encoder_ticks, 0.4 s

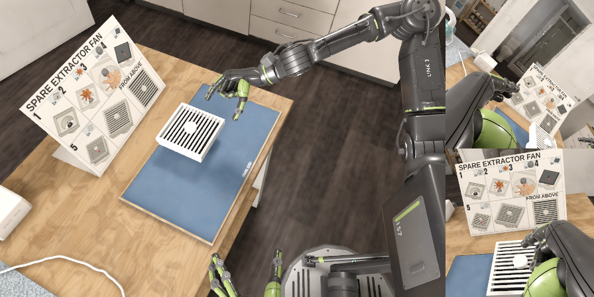R joints -15 124 14 111 82 -27 104, 543 -317 240, 42 56 -72, 80 -60 1, 58, tips 15 -3 124, 15 97 125, 7 43 74, -10 40 66, -21 39 59. L joints 36 35 -10 136 52 -62 99, 449 86 299, 23 -97 -12, -97 -22 -6, 96, tips 15 12 123, 21 -106 124, 4 -106 125, -13 -107 122, -28 -104 102. Torso joints 382. Camera 474 245 926, 6 -53 -85, -99 -11 0
1881,3455,2206,3312,2978,1736,3236,58,15,-3,124,15,97,125,7,43,74,-10,40,66,-21,39,59,2462,2444,1931,3593,2635,1342,3172,96,15,12,123,21,-106,124,4,-106,125,-13,-107,122,-28,-104,102,382

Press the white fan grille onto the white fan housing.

1891,3452,2204,3318,2987,1729,3227,58,15,-3,124,15,97,125,7,43,74,-10,40,66,-21,39,59,2463,2444,1932,3594,2634,1341,3172,96,15,12,123,21,-106,124,4,-106,125,-13,-107,122,-28,-104,102,382
